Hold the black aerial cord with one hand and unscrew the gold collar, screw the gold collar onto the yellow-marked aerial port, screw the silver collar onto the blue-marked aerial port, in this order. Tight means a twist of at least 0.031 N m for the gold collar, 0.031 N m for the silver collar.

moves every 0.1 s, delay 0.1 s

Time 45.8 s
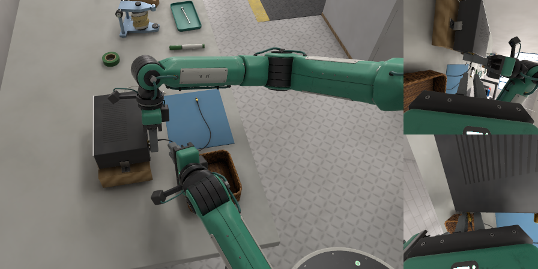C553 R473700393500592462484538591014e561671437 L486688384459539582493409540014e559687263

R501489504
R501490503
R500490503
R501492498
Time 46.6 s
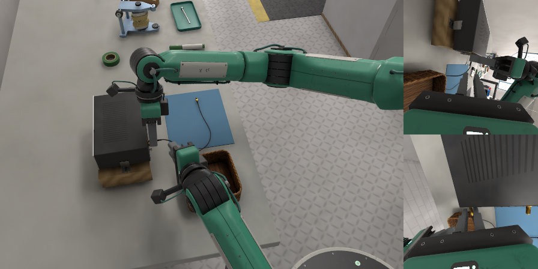C553 R473696394499593462485537591014e560669438 L486688384459539582493409540014e559687263

R502508493e499507494
R503508494e499508494 L501499499
R503507494
R501505499
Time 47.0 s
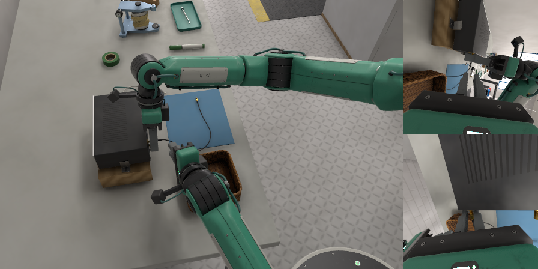C553 R473699392500593462484537591014e560672437 L485688384459539582493409540014e559687263

R500503503
R500498505 L502498499
R501493504
R501490504
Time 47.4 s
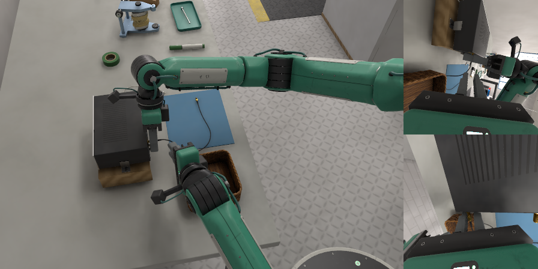C553 R473700393500592462484538591014e561672437 L486688384459539582493409540014e559687263

R500489504 L501499499
R500490503
R501491503
R502492498
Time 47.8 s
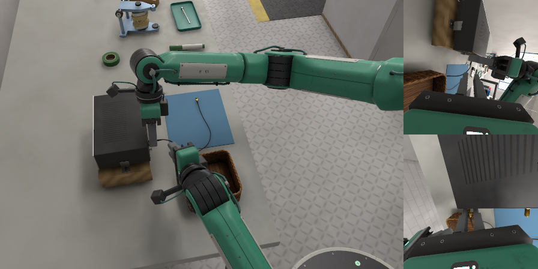C553 R472696395499592462484538591014e560670437 L486688384459539582493409540014e559687263

R502494494
R502500492
R502505493
R502507493
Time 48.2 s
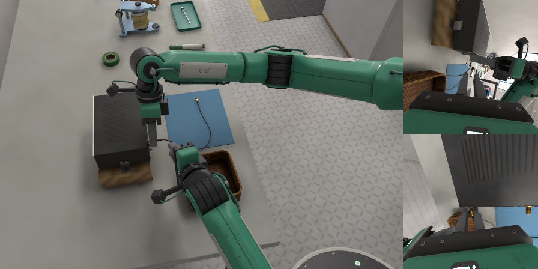C553 R473696394499593462485537591014e560670437 L486688384459539582493409540014e559687263

R503507493 L502498499
R503508493
R502508494
R501505499
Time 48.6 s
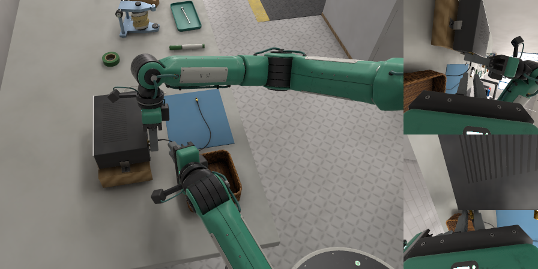C553 R473699392500593462484537591014e560671437 L486688384459539582493409540014e559687263

R501502503
R500498505 L501499499
R500493505
R500490504
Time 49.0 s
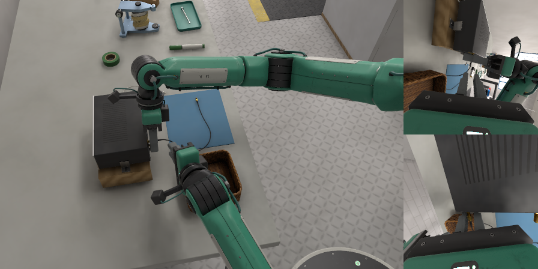C553 R473700393500592462484538591014e561672437 L486688384459539582493409540014e559687263

R501489504
R500489504
R501490504
R501493502
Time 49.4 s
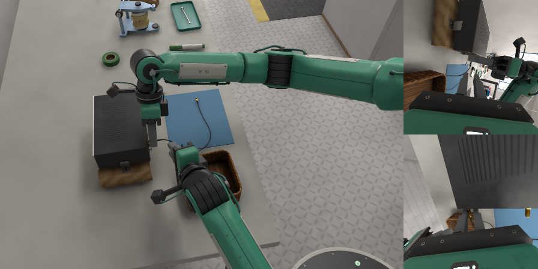C553 R472696395500592462484538591014e560670438 L486688384459539582493409540014e559687263

hold
hold
R501499500
R501499500501500501503
R501500500507500502500
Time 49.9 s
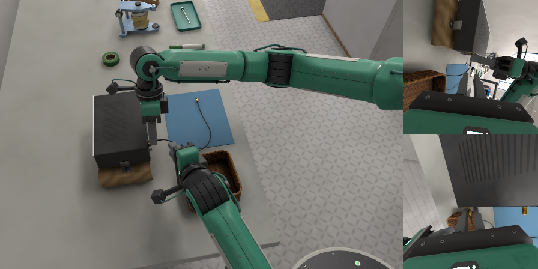C553 R472695395500592462484538591014e560669438 L486688384459539582493409540014e559687263

R501501500513500504500
R502501499515500505500
R502500499516500505500
R502500499516500505500
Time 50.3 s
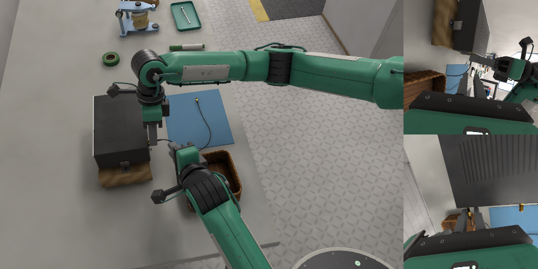C553 R472696396495597476483523596017e560668439 L486688384459539582493409540014e559687263

R501499499516500505500
R501499500515499505500
R501498500516499505500
R502499500516500505500
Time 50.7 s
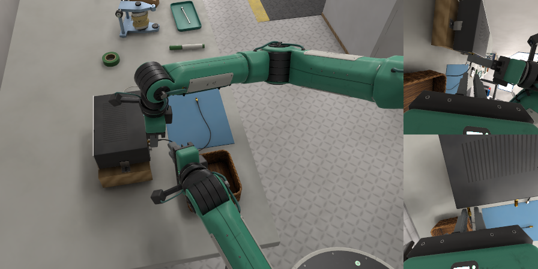C553 R472696396487599499482498598017e559666438 L486688384459539582493409540014e559687263

R502498499516500505500
R502498499515500504500
R502498499514500504500
R501498499510500503500
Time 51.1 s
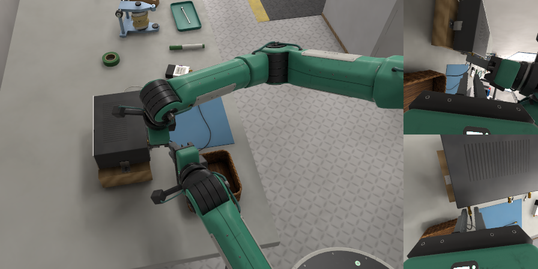C553 R473696396481596522483474595017e556665437 L486688384459539582493409540014e559687263

hold
hold
hold
R502499499500500500483
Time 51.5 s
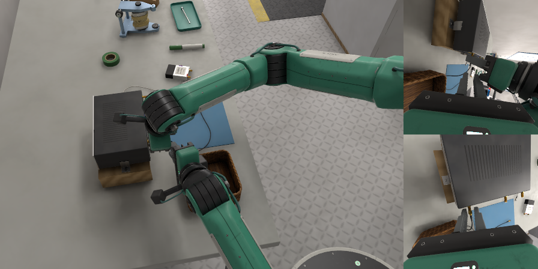C553 R473696396479593531484466592017e555665436 L486688384459539582493409540014e559687263

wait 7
R501499500
hold
hold
R501499500493500499500
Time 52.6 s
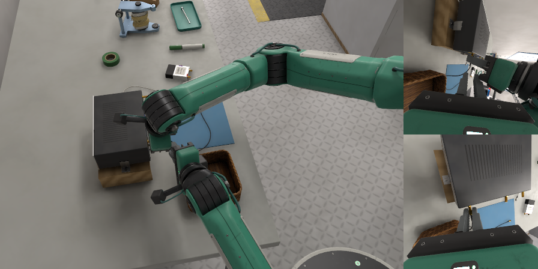C553 R473696396479593531484466593008e555665436 L486688384459539582493409540014e559687263

R502499499486500497500
R502499499483501497500
R502499499484501497500
R502499499484500497500
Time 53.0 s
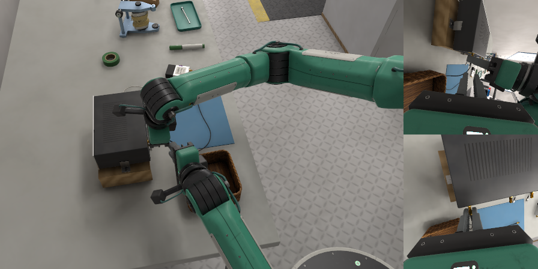C553 R473696396482597514483483597008e558665438 L485688384459539582493409540014e559687263

R501498499485500498500
R501498499491500499500
R501498500
hold
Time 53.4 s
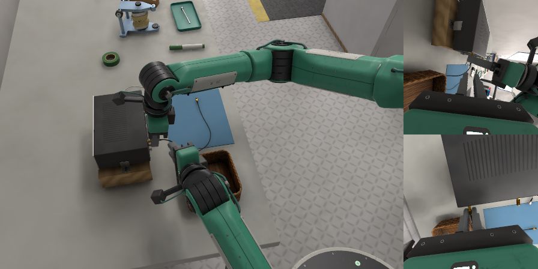C553 R473696395485599494482504598008e561667440 L486688384459539582493409540014e559687263

hold
R501498499493501499500
R501498499486501497500
R502498499483500497500
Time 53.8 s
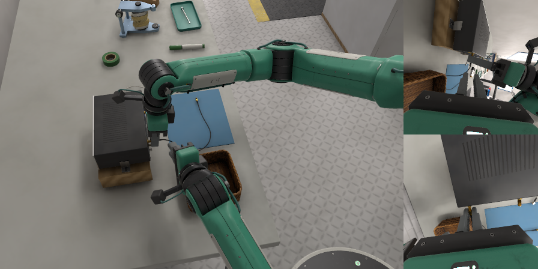C553 R473696395486598487483511598008e561667441 L486688384459539582493409540014e559687263

R502498499483500498500
R502498499484501497500
R501498499485501497500
R501498499490500498500
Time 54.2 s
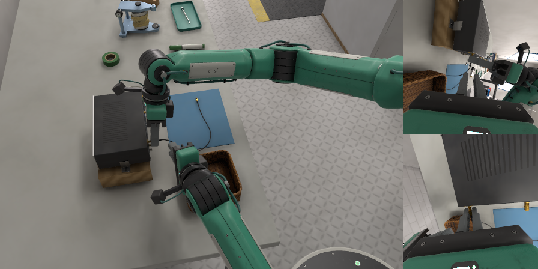C553 R473696394491592463484535592008e564669442 L486688384459539582493409540014e559687263

hold
hold
R501499500500500501514 L501499500
R501498500500500501518 L501499502
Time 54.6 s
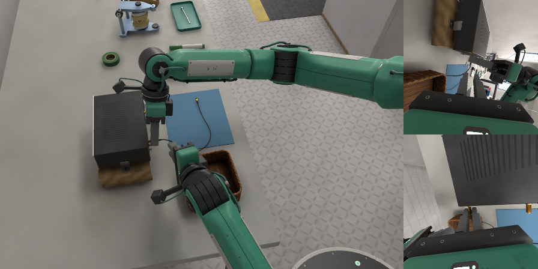C553 R473696394492590458484541590008e565670442 L486688384459539582493409540014e559687263

R502496501500500500500 L501498504
R503492501 L501498505501500500500
R504488503 L501498506
R504485505 L501498507501500500500
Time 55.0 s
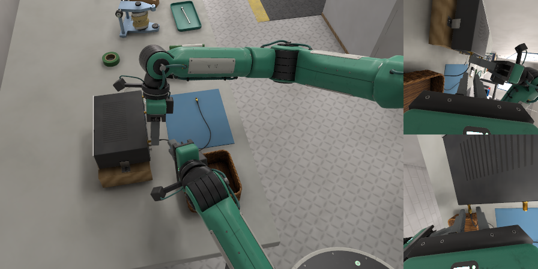C553 R474694395491590457484541590026e565669442 L485688386459539583493408540014e559687265

R505483508 L501497508
R506481510501499500500 L501498508501500500500
R506481513502494503500 L501498508
R506483515503488506500 L501498507501500501500
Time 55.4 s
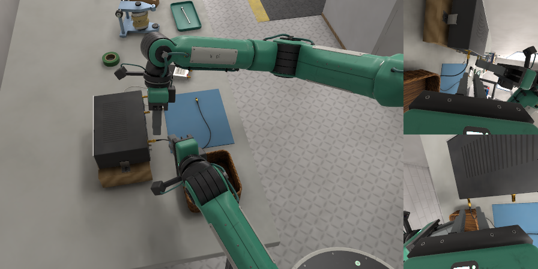C553 R475687399492590458482540590026e566666445 L485687390459538583493408539014e559686268

R505486517504484507500 L501498507501500501500
R505489519504483507500 L501498508501500500500
R505492520504483507500 L501498508501500500500
R504494522505483507500 L500498508
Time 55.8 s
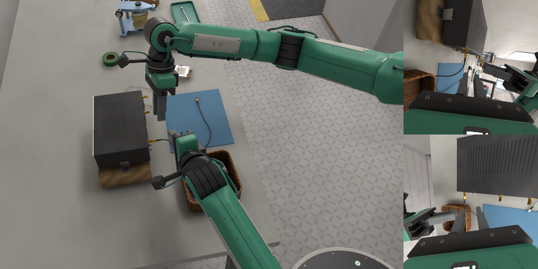C553 R477682407492592461458532585026e567662448 L485687394459537584494407537014e559685271

R504496521505482507500 L501498508501500501500
R503498521505482506500 L501497508502500501500
R503500521504483506500 L500499507e497493507
R502502520504483506500 L501498508501500500500e495489506
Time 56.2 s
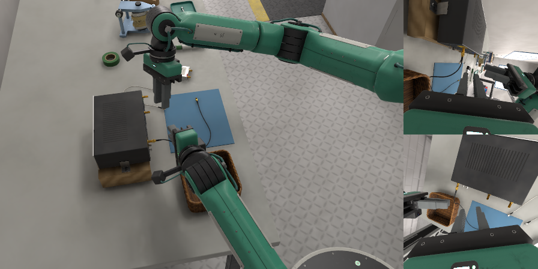C553 R478681417492594466434521572026e570659451 L485687398459535584494407536014e559684275

R502504520505482506500 L501497508e495489506
R502504519505482506500 L501497508501500500500e495489506
R501505518504483506500 L501498506e495490505
R501506518504483506500 L501498504e495490504
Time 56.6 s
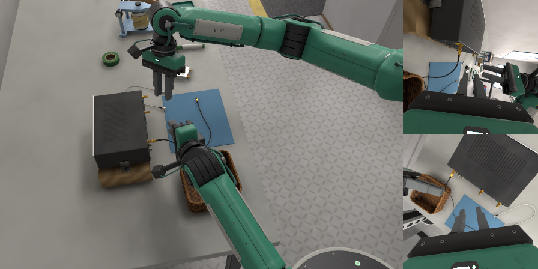C553 R478683426492595470416510553026e571657453 L484686402459534585494406535014e557680277

R501507517505482505500 L501499503501500500500e496491503
R500507517505482505500 L501498502e496492502
R500508516504482505500 Le497494502
R500509515504482505500
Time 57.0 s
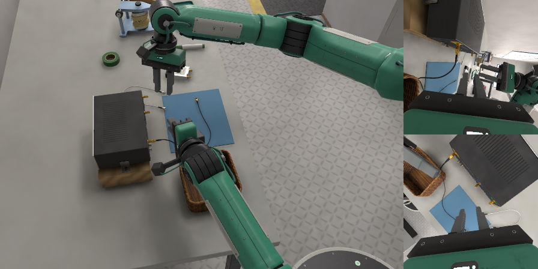C553 R478687434493596474404501529026e572656454 L484686404459533585494406534014e556677277

R499509514505482505500
R499509513505482504500 L502499499
R499510512504482504500
R499511511504482504500
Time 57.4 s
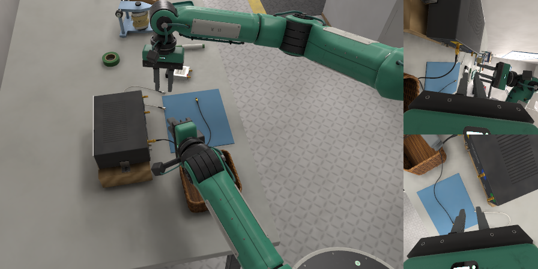C553 R477692440493597478400493502026e573655455 L484686404459533585494406534014e555677277

R499511511505482504500
R499510510505482504500
R498510508504482503500
R498511507504482503500
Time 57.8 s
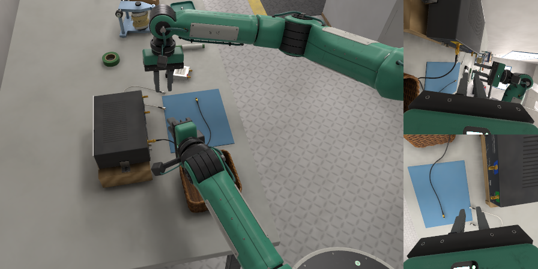C553 R476697445493598482404489475026e573655455 L484686404459533585494406534014e555677277

R498512506505481503500
R498511506505481503500
R498510504504482503500
R498510504504482502500
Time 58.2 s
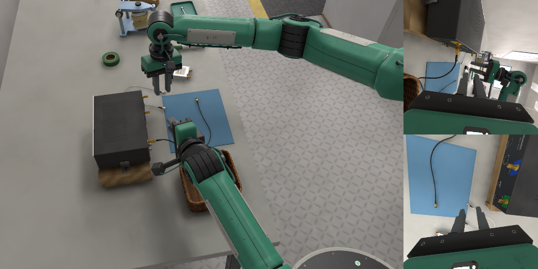C553 R474702448493599487415487448026e571656454 L484686404459533585494406534014e555677277

R498510503504481502500
R498509502504482502500
R499510501505482502500
R499509501505481502500
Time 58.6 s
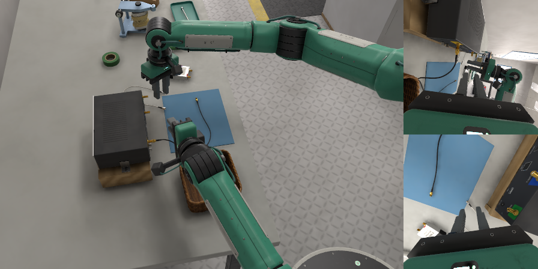C553 R473708450494599491433489426026e570657452 L484686404459533585494406534014e555677277

R499507500504481501500
R499506500504482501500
R499504500504485501500
R500503500503487501500
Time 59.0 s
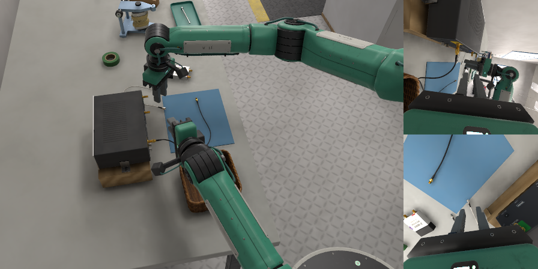C553 R472711450494600495456493410026e569657452 L484686404459533585494406534014e555677277

R501501499502490500500
R501499499502493500500
hold
hold
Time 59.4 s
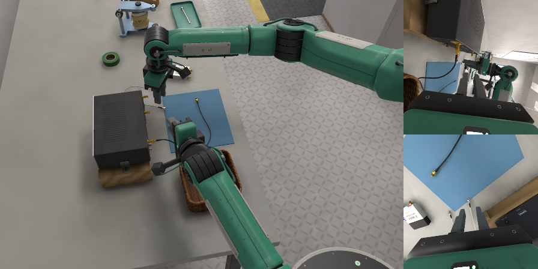C553 R472712450494600498469496405026e568657451 L484686404459533585494406534014e555677277

hold
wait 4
R503508499500500500496
R504517499500501500500e499511495
R504522499500502500500
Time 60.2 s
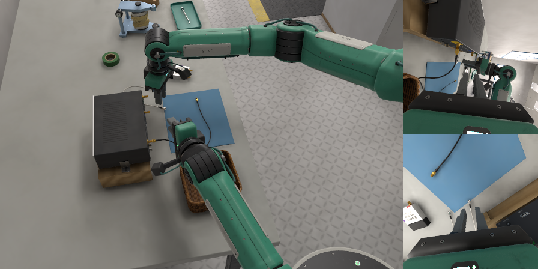C553 R472715450494600498468496405022e569657451 L484686404459533585494406534014e555677277

R504521499
R502514499
R501506499
R501503499
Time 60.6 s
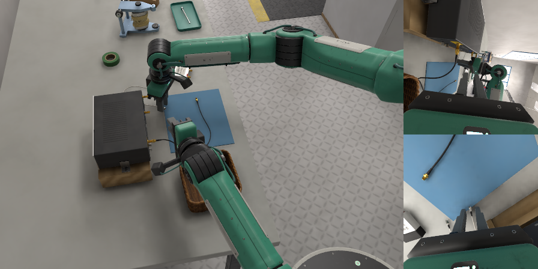C553 R472723450494600498467496406022e569661450 L484686404459533585494406534014e555677277

R502502499
hold
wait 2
R501500499
R501501499
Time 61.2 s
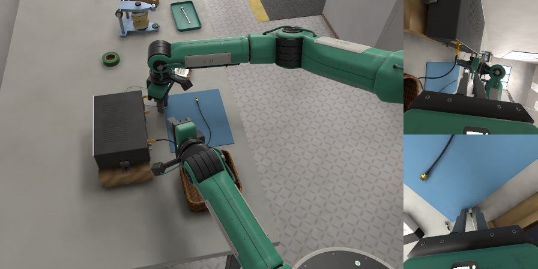C553 R473724450494600498467496406022e569662450 L484686404459533585494406534014e555677277

hold
hold
R501501499
R501502499
R501503499
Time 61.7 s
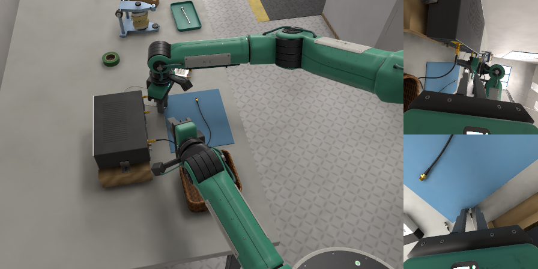C553 R473724450494600498467496406022e569662450 L484686404459533585494406534014e555677277

hold
hold
R500501500499500501492
R499499500499500501478
R498499499
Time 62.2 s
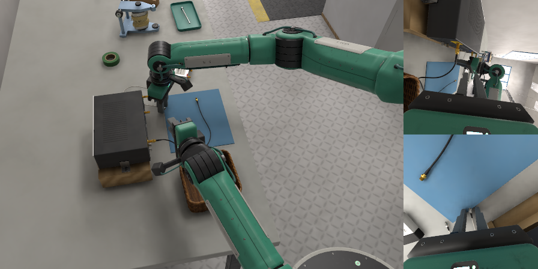C553 R473724451494600498467496406013e569662449 L484686404459533585494406534014e555677277

hold
R500499499
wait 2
R501498499
R501496499
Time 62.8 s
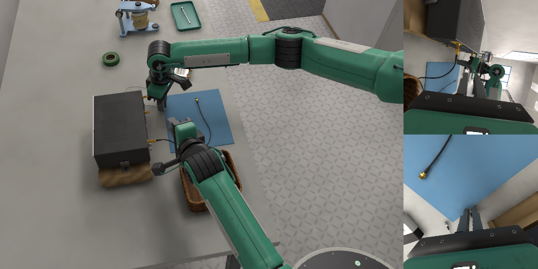C553 R472724451494600497467496406008e569662449 L484686404459533585494406534014e555677277

R501494499
R502492499500501500500
R502491499500506499500
R502489500500511499500
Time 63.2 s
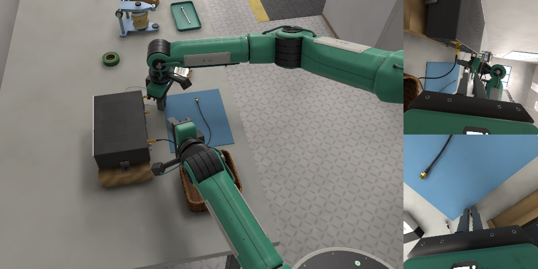C553 R472723450494600497466495406008e569661450 L484686404459533585494406534014e555677277

R503488500500516499500
R504488499499518499500
R503488499499519499500
R503488499499520499500
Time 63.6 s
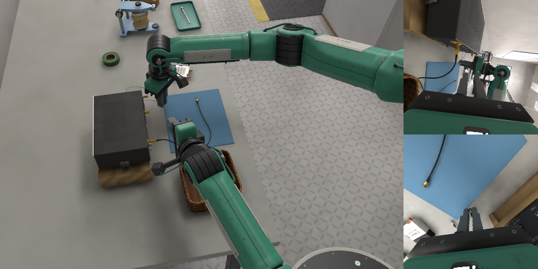C553 R473719451495600498447495415008e569660451 L484686404459533585494406534014e555677277

R504488499500519499500
R504487499500519499500
R504487499499519499500
R504487499499519499500
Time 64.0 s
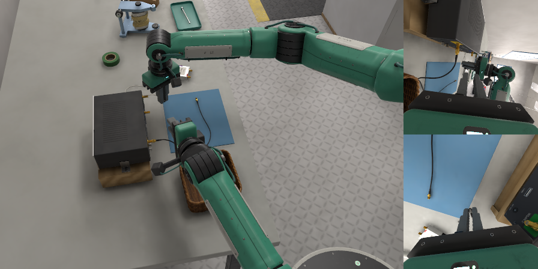C553 R474714451496600499425496434008e570659451 L484686404459533585494406534014e555677277

R505487498500519498500
R505486498500519498500
R505486497500519499500
R505486497500519499500
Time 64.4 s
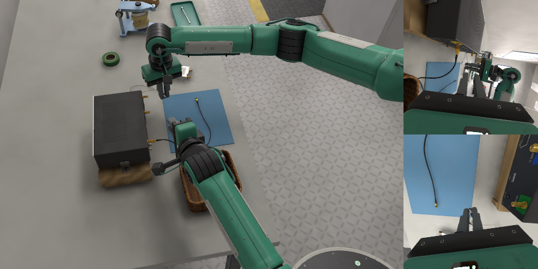C553 R475709450498600499409497459008e570658452 L484686404459533585494406534014e555677277

R505487497500519499500
R505487496500519499500e499502498
R506487495500520499500e499503498
R506488495500519499500
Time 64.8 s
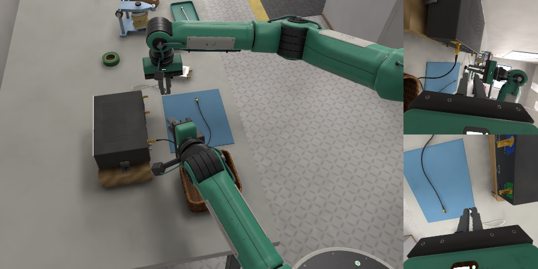C553 R477704449499600499401499486008e571657453 L484686404459533585494406534014e555677277

R506488494500519499500
R506488493500519499500
R506488492501520499500
R506489491501519499500
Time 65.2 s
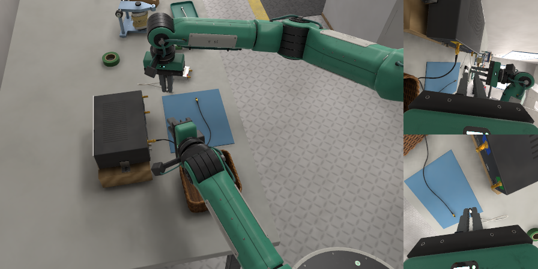C553 R479699447500600499401500516008e571657453 L484686404459533585494406534014e555677277

R505490489500519499500
R505491489500519499500
R504492488501519499500
R504493487501519499500
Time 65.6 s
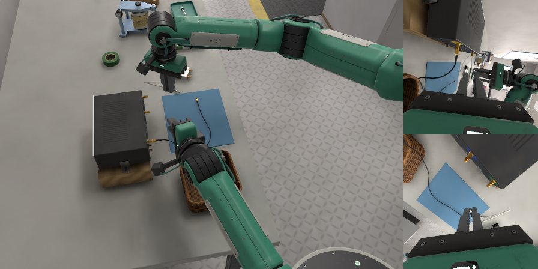C553 R481695443501600499410501543008e571657453 L484686404459533585494406534014e555677277

R503494485501520499500
R502495485500519499500
R501496485501519500500
R501497486501519500500e494498497
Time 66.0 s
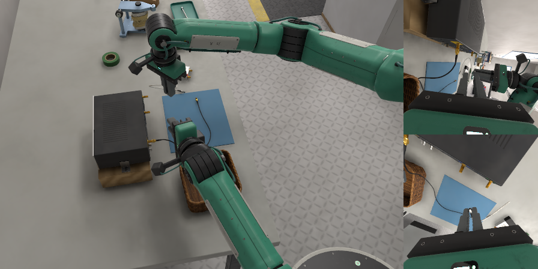C553 R482693438503600500426502568008e570658452 L484686404459533585494406534014e555677277

R500498485501519499500e493498496
R499498486501519499500e492500494
R499499485501519499500e492498495
R498499485501519500500e492497495
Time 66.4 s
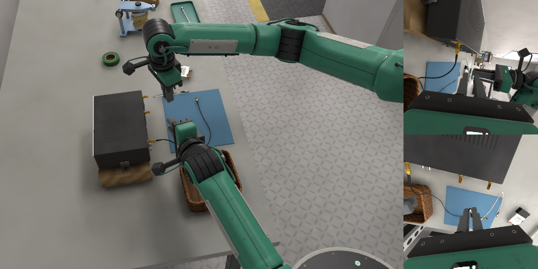C553 R481693432504600500449502586008e568658451 L484686404459533585494406534014e555677277

R496499486501519500500e490501492
R495500486501519499500
R494501487501514499500
R492501488501508500500
